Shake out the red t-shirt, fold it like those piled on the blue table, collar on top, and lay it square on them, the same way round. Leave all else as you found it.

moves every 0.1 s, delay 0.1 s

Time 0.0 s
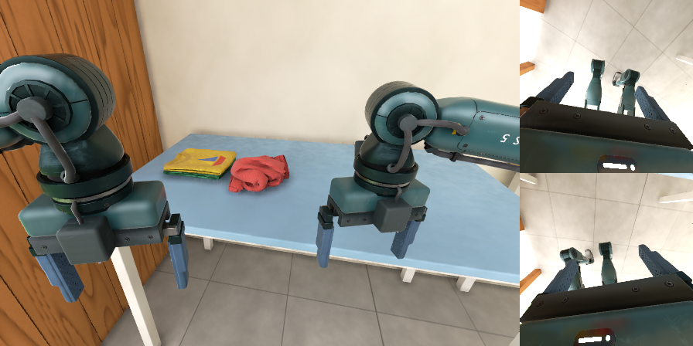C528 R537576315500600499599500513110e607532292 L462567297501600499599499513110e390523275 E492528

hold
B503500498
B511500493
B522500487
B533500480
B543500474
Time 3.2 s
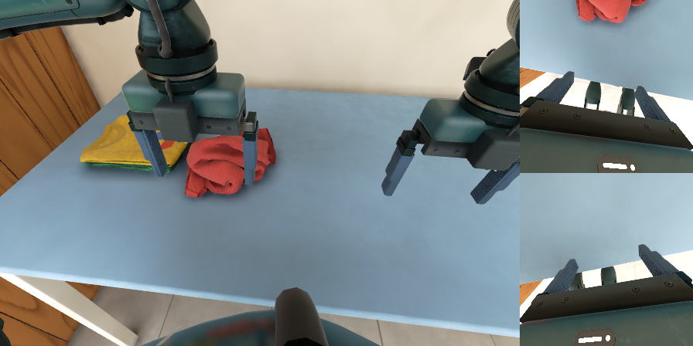C545 R560569303500600499599500486110e621525262 L482560306500600499599499486110e407516304 E507544

hold
hold
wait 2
L492509512500500500491
L484519525500500500483
L481523529
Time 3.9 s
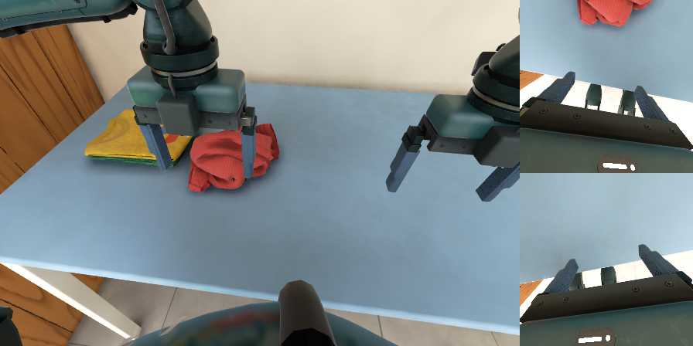C546 R560568302500600499599500485110e622524261 L479564311501600499599499485098e404519305 E508545

L482522528500499501486
L482521529
L482522529501500500491
L482522528501500500500
L484520526
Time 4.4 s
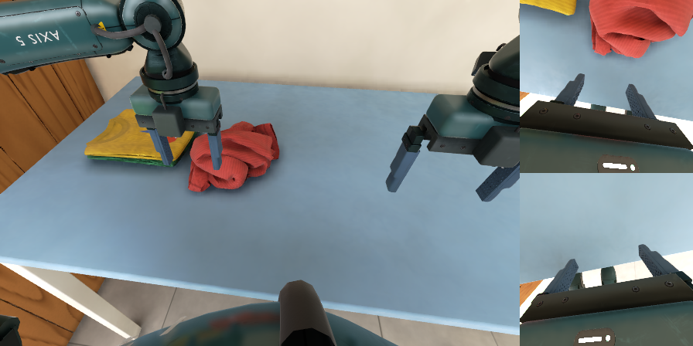C546 R560568302500600499599500485110e622524261 L470576327500600500599500486075e398528303 E508545

L490512517
hold
hold
hold
L500500500
hold
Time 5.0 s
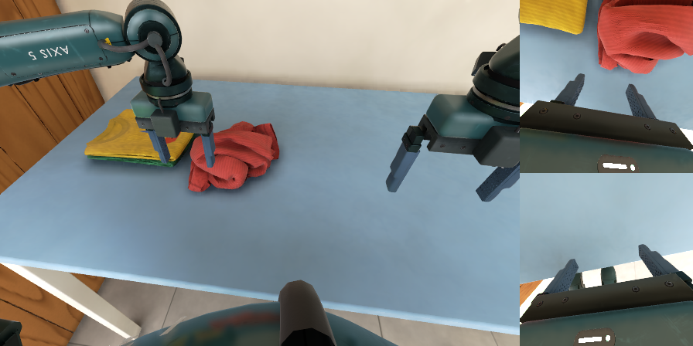C546 R560568302500600499599500485110e622524261 L467579332500600500599500486075e397530303 E508545

L500507500e501498500
L500519502
L500526503500500500497
L500527502
L500524502
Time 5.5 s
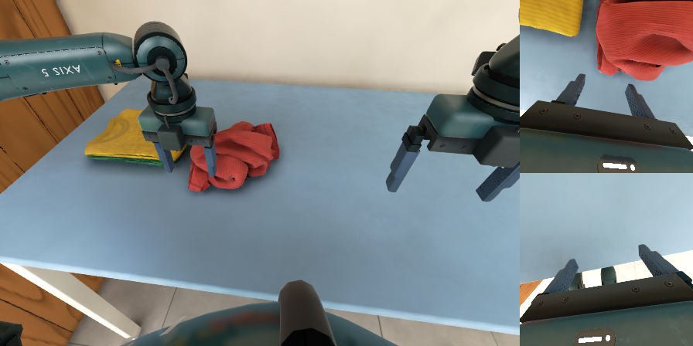C546 R560568302500600499599500485110e622524261 L467589333500600500599500486072e398533303 E508545

L500520502
L500517502
L500515502
L500513502
L501511502
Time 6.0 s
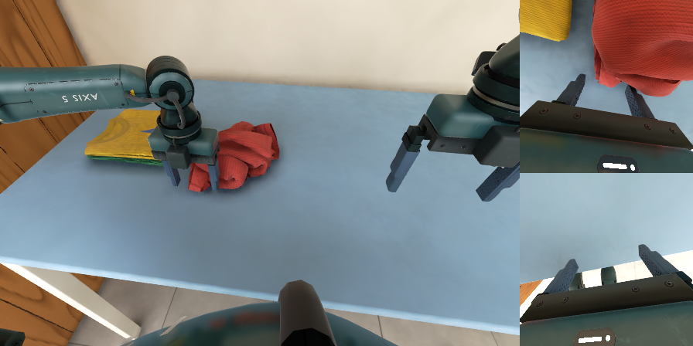C546 R560568302500600499599500485110e622524261 L467598334500600500599500486072e398537304 E508545

L501507501
hold
hold
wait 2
L500503500
L500506500
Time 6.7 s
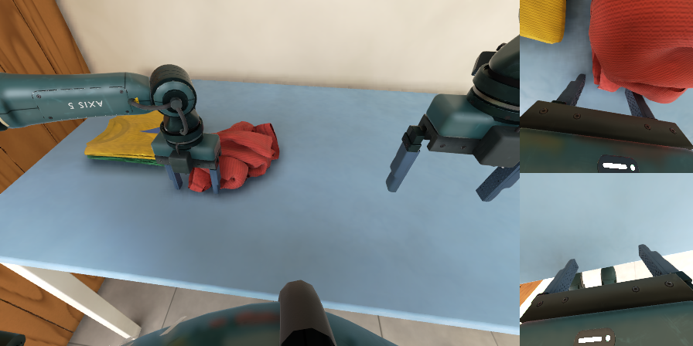C546 R560568302500600499599500485110e622524261 L468600334500600500599500486072e398538304 E508545

hold
L499505500
hold
hold
L499502498499500502494
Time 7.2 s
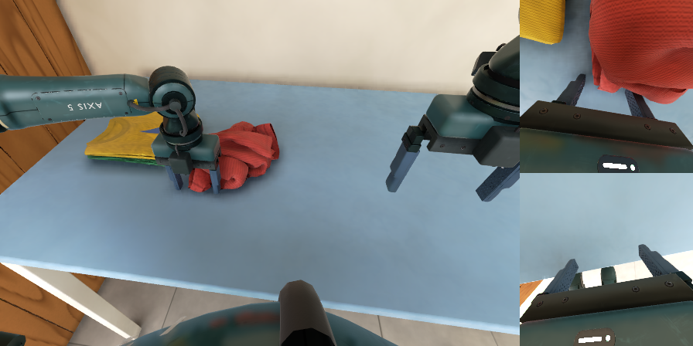C546 R560568302500600499599500485110e622524262 L468601335502600500599499486072e398538304 E508545

L498500497499500502483
hold
hold
hold
hold
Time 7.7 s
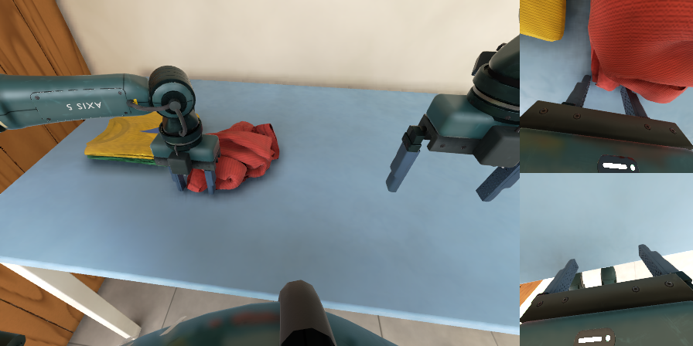C546 R560568302500600499599500485110e622524261 L467600334500600500599500486055e398538304 E508545

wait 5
L500501500500500500489
hold
hold
L499501500500500500497
hold
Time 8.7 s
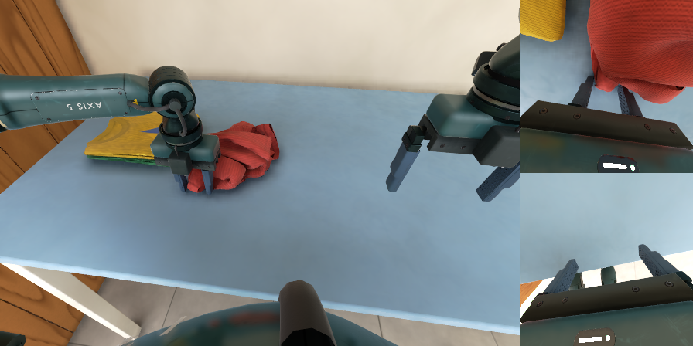C546 R560568302500600499599500485110e622524261 L467601334500600500599500486042e398538304 E508545

hold
L500501500500500501490
hold
hold
hold
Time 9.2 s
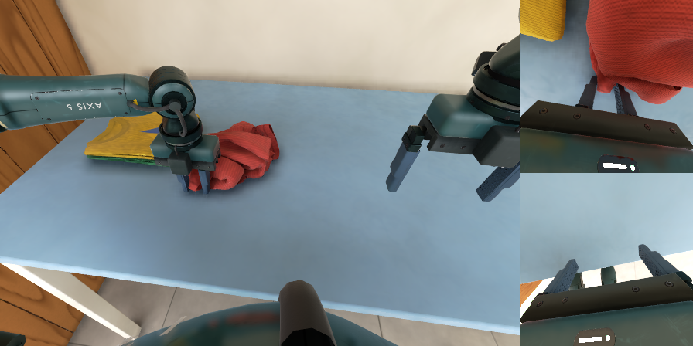C546 R560568302500600499599500485110e622524261 L467601334500600500599500486032e398538304 E508545

L500501500500499500490
hold
hold
hold
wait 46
L499500500500500500490
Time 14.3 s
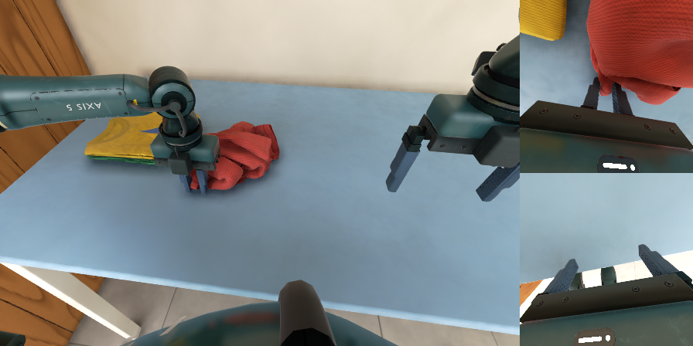C546 R560568302500600499599500485110e622524261 L467601334500600500599500487022e398538304 E508545

hold
L500501500
L500501500500500501497
hold
hold
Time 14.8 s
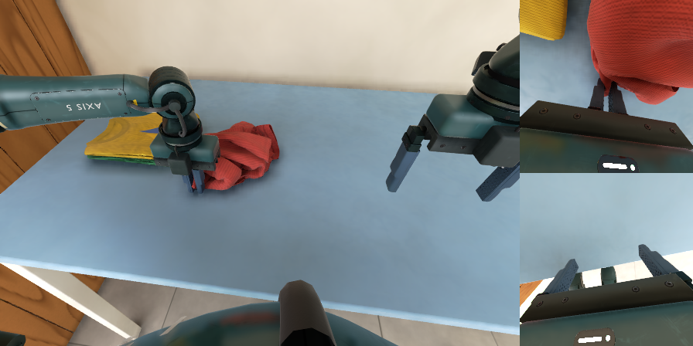C546 R560568302500600499599500485110e622524261 L467601334500600500599500487009e398538304 E508545

L500500500500500500495
L500500500500501500495
hold
hold
hold
L500501500500499500490
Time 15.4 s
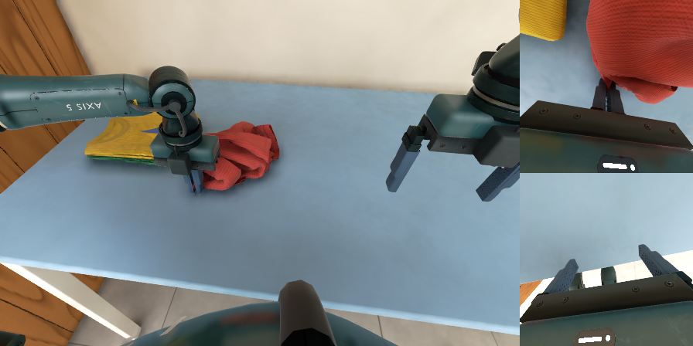C546 R560568302500600499599500485110e622524261 L467600334500600500599500486004e398538304 E508545

hold
hold
hold
hold
L505489497503503499500
L510477494506506499500
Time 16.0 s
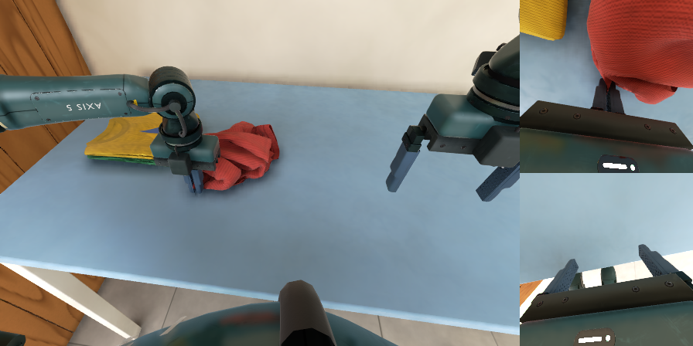C546 R560568302500600499599500485110e622524261 L468599333501600502599500485004e398537304 E508545

L513471493507506499500
L514471493507506498500e503484500
L516470494507506498500
L518470496508506498500
L521469497509507497500
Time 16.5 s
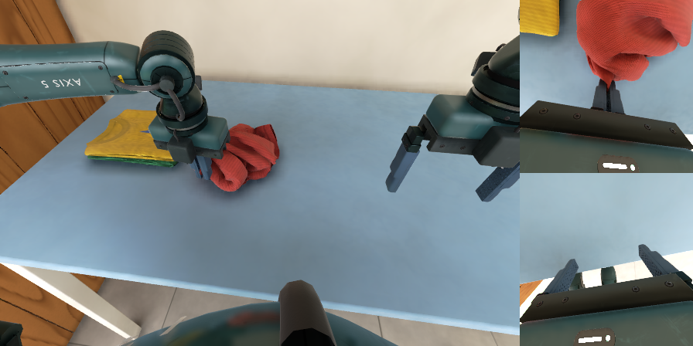C546 R560569302500600499599500485110e622524261 L475584330504599514597500475004e399531304 E508545

L525468498511509496500
L529468499511510495500
L531467500511510494500
L532466500512509494500
L532465500512509495500
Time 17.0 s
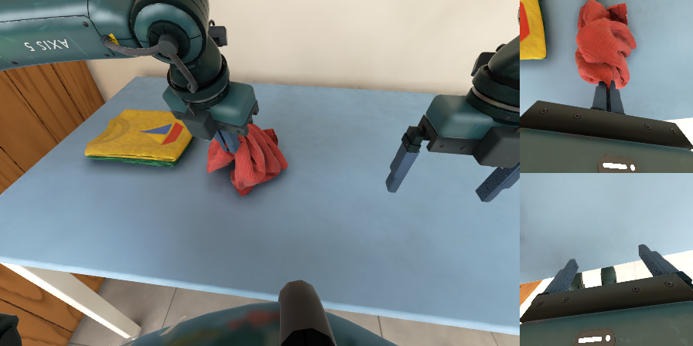C546 R560569302500600499599500485110e622524261 L490566328517593533591498458003e405524306 E508545

L529465500511510495500e513482501
L524465501511510495500
L520464501511509493500
L518465501509509491500
L516464502509509491500
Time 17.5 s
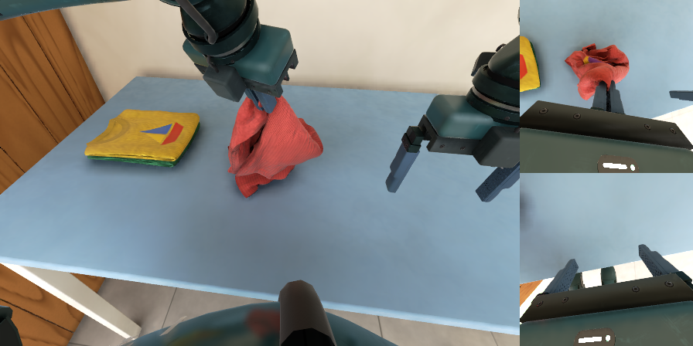C546 R560569302500600499599500485110e622524261 L505545328536581547581498441003e411515306 E508545

L515463503509509491500
L515464502509510491500
L514464502509510491500
L512463502509509491500
L511462502509509491500
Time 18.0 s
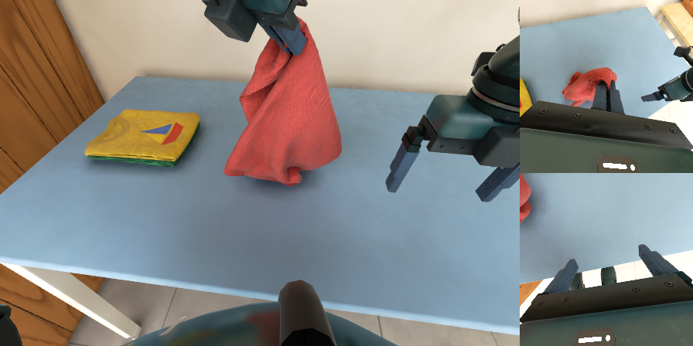C546 R560569302500600499599500485110e622524261 L513525329557564551568497427003e409513305 E508545

L510462503509509491500
L509462504509509491500e496499497
L506462504509509491500
L504464503509509492500
L502478502505505495500
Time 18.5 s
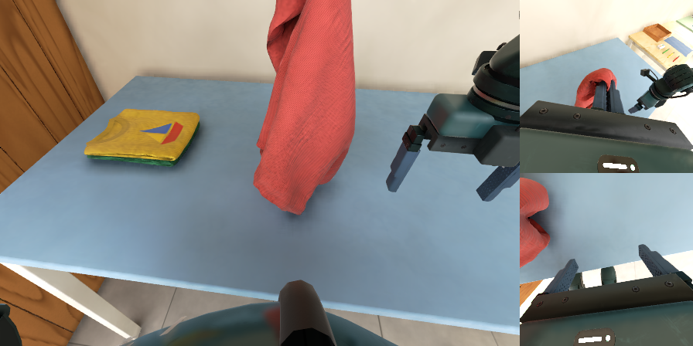C546 R560568302500600499599500485110e622524261 L517503331575544549554500416003e408513304 E508545

L500493501
hold
hold
hold
hold
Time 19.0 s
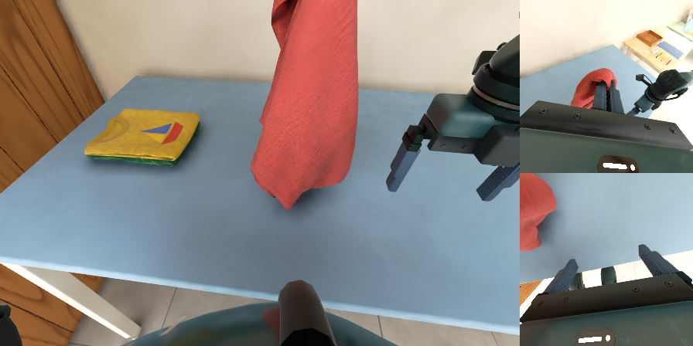C546 R560568302500600499599500485110e622524261 L517501331576543548554500416003e408513304 E508545

hold
hold
L501501499
hold
L500500500
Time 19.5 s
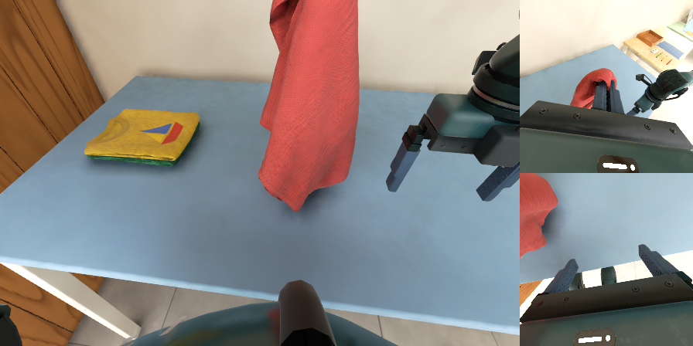C546 R560568302500600499599500485110e622524261 L517502331576543548554500416003e408513304 E508545

hold
hold
R500499500 L500499500
R500496500e500496500 L500496500e499496500
R500492500e500491500 L500491500e499491500
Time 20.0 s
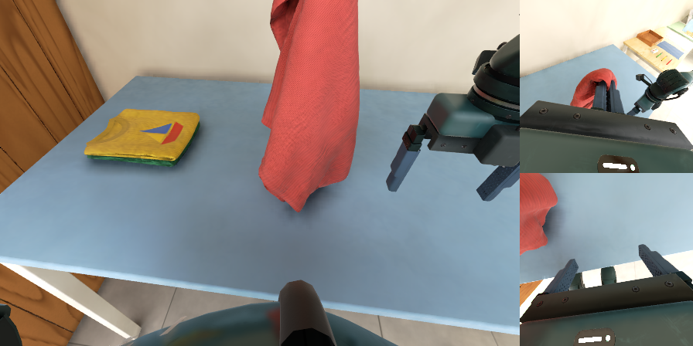C546 R560568302500600499599500485110e622524261 L517501331576543548554500416003e408513304 E508545

R500488500e500486500 L500487499e499487500
R500483500e500483500 L500483500e499483500
R500478500e500480500 L500479500e500480500
R500475500e500478500 L500475500e501478500
R500475500e499478500 L500474500e501478500
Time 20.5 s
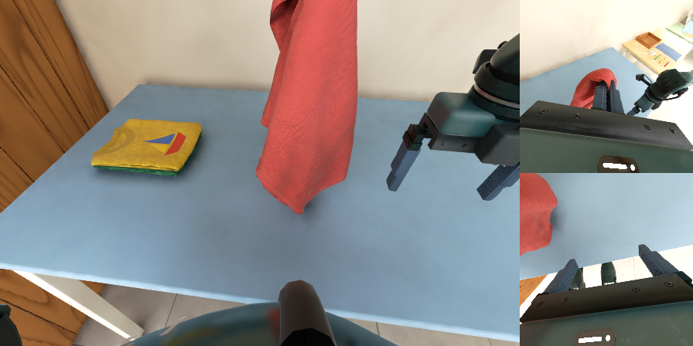C546 R560567302500600499599500485110e622524261 L517501331576543548554500416003e408513304 E508545

R500478500e500479500 L500477500e500480500
R500480500e500480500 L500480500e499481500
R500482500e500481500 L500482500e499481500
R500481500e500481500 L500481500e499481500
R500481500e500481500 L500481500e499481500
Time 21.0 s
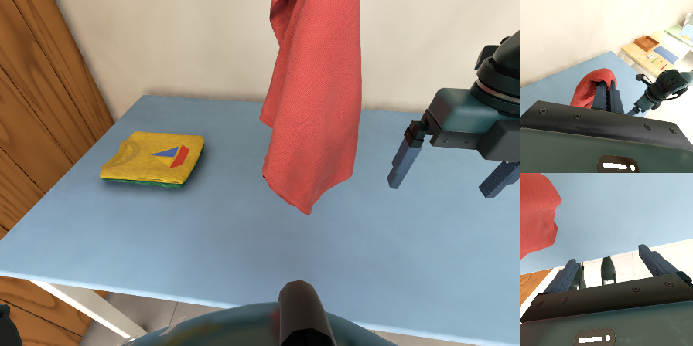C546 R560567302500600499599500485110e621524261 L517500331576543548554500416003e408512304 E508545

R500480500e500480500 L500480500e499481500
R500481500e500480500 L500481500e499481500
R500480500e500480500 L500480500e499480500
R500479500e500479500 L500479500e499480500
R500480500e500479500 L500479500e499480500
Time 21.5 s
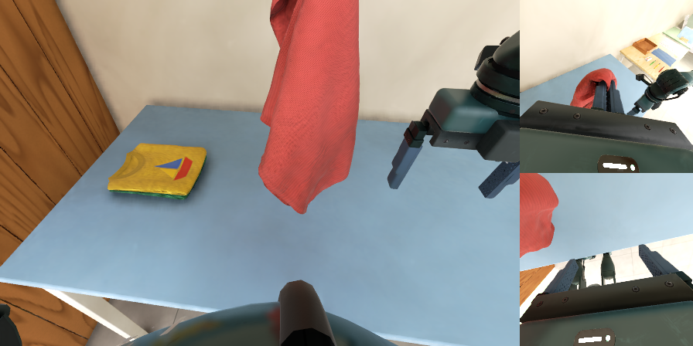C546 R560567303500600499599500485110e621524261 L517500331576543548554500416003e408513304 E508545

R500480500e500480500 L500480500e499480500
R500480500e500480500 L500480500e499480500
R500480500e500480500 L500480500e499480500
R500479499e500479500 L500479499e499480500
R500479500e500479500 L500478500e500480500
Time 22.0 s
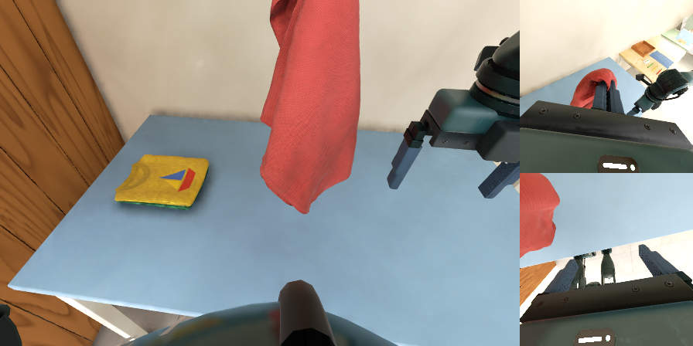C546 R560567302500600499599500485110e621524261 L517500331576543548554500416003e408513304 E508545

R500480500e500480500 L500479500e500480500
R500480500e500480500 L500480500e499480500
R500479500e500479500 L500480500e499480500
R500481500e500480500 L500481500e499481500
R500485500e501482500 L500484500e498482500
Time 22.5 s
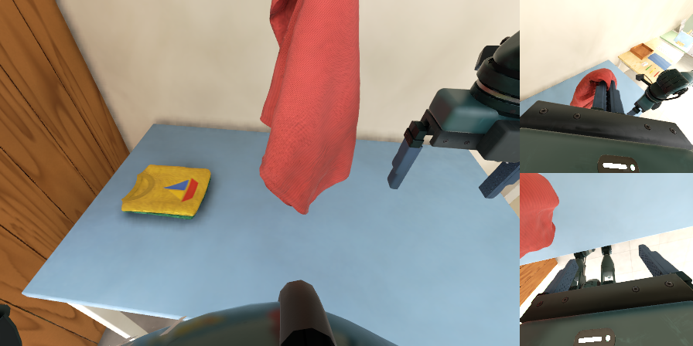C546 R560567302500600499599500485110e621524261 L517500331576543548554500416003e408513304 E508545

R500489500e501486500 L500489500e498486500
R500494500e500492500 L500494500e498493500
hold
hold
hold
hold
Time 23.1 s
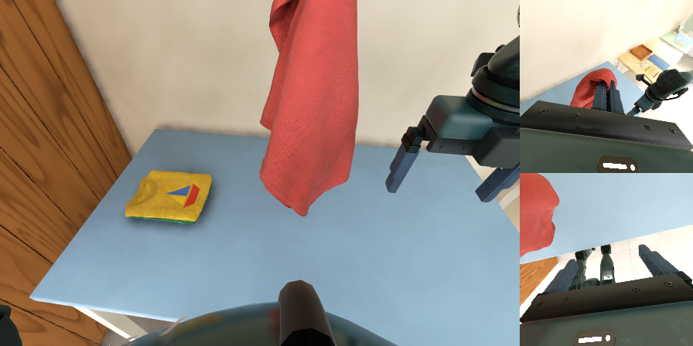C546 R560569302500600499599500485110e622524261 L517502331576543548554500416003e408513304 E508545

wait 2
E497494
E488474
E476449
E469435
E473442
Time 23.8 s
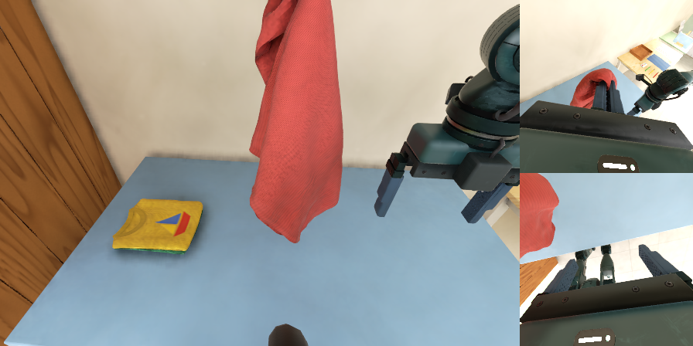C536 R554573306500600499600500493110e618528270 L509506331572543554560500420003e402517295 E503535

hold
hold
hold
hold
hold
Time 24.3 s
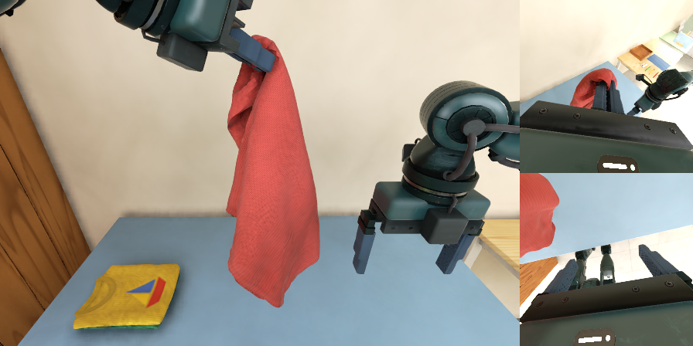C529 R549576309500600499600500499110e616531277 L503509331569543558565500424003e398520289 E500528

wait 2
L500502500496496497500
L499504499492491494500
L499505499491489494500
L499506499491489494500
L499506499490488494500
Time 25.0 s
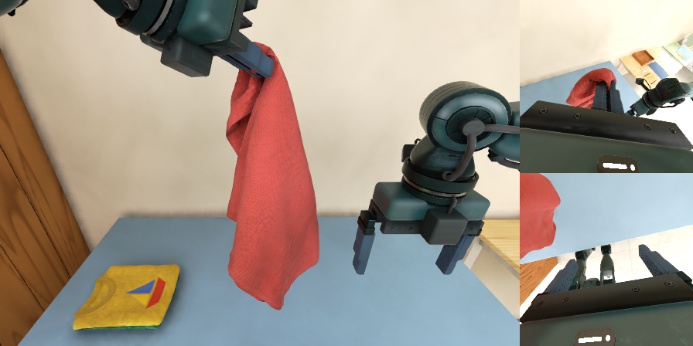C529 R549576309500600499600500499110e616531277 L502511331564545563575484435003e399519289 E500528

L499506500490488494500
L499505499490489494500
L499505499491489494500
L499506500491489494500
L499506500490489494500
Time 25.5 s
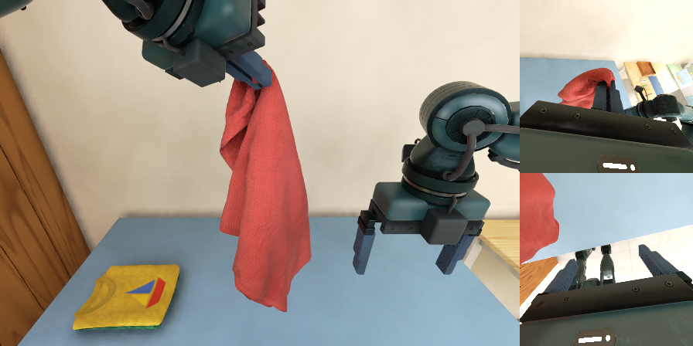C529 R549575309500600499600500499110e616531277 L502514331555550566583467456003e401516290 E500528

L499506499490489494500
L499506499490489494500
L499505499490488494500
L499505499491488494500
L499506500491489494500
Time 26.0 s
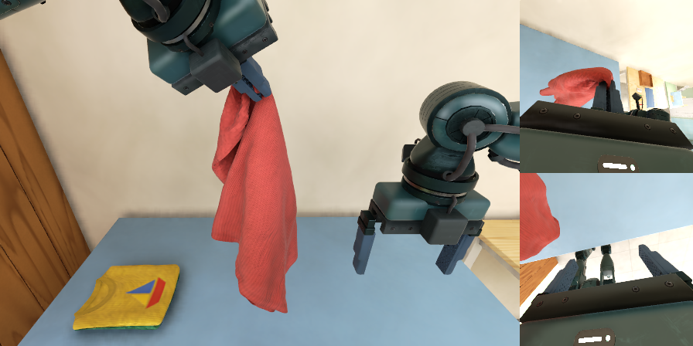C529 R549575309500600499600500499110e616531276 L501518330546558567585450485003e405514291 E500528

L498506500490489494500e504495499
L498506499490489494500
L499506499491489494500
L499506499490489494500
L499506500490489494500
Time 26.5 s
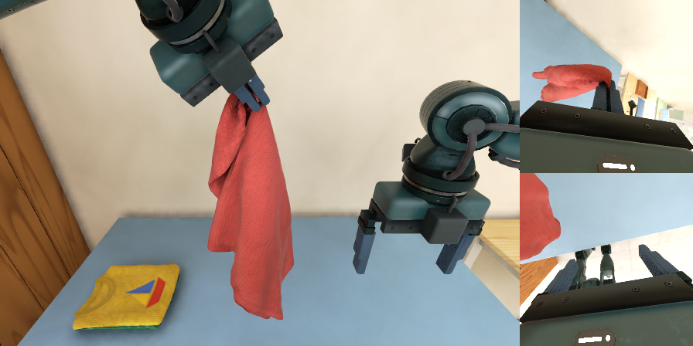C529 R549575309500600499600500499110e616531277 L500521330539566564579441514003e408512291 E500528

L499506500491489494500
L499506499490489495500
L499506499490489495500
L499506499491489494500
L499506499491488494500
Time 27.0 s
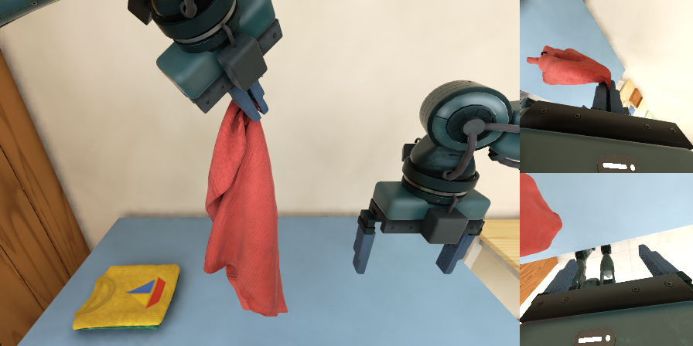C529 R549575309500600499600500499110e616531277 L500525330533574558567438541003e411511292 E500528

L499506499490488494500
L499506500490489494500
L499506500490489494500
L499506499490489494500
L499506499491489494500
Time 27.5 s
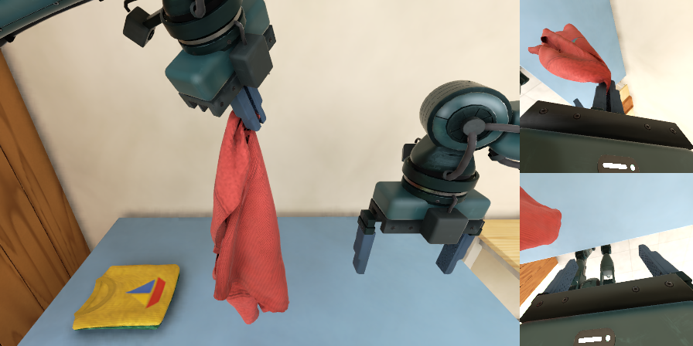C529 R549575309500600499600500499110e616531276 L499528329530581551550441564003e413511293 E500528

L499506499491489494500
L498506500490489494500
L498506500490489494500
L499506499490489494500
L499506499491489495500
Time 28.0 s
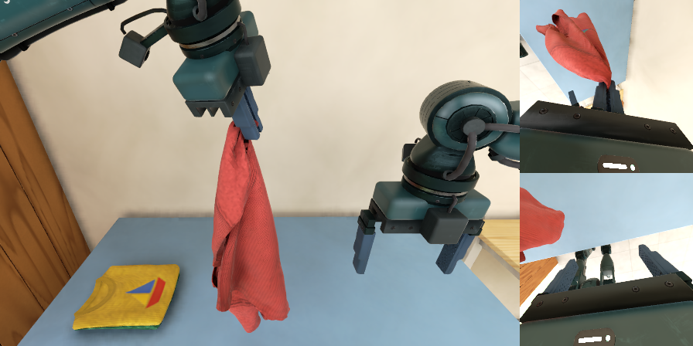C529 R549575309500600499600500499110e616531276 L499532329529587540526452584003e414513295 E500528

L499506499491489495500
L499506499490488494500
L499506500490488494500
L498506500490489494500e497501500
L499505499491490494500
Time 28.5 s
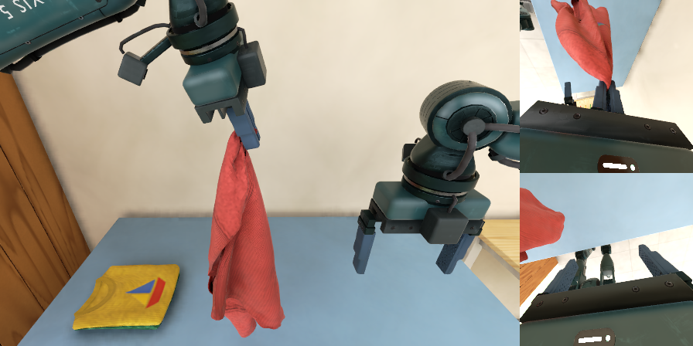C529 R549575309500600499600500499110e616531276 L498535329531590530502468595003e413515295 E500528

L499503499495494497500
L500501500498498499500
hold
hold
hold
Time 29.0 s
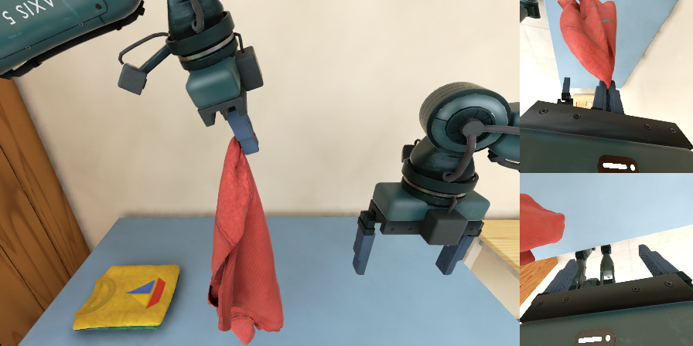C529 R549576309500600499600500499110e616531276 L498536329532591527495473596003e413516295 E500528

hold
hold
L500499500
hold
hold
hold
